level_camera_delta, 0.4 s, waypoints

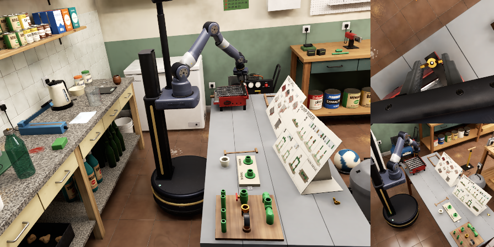R 388 765 2247, 14 94 31, 91 0 -41, 35. Base. Camera 914, -5 44 90, 99 10 0

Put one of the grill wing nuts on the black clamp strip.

R501497500500502500515 B500500500
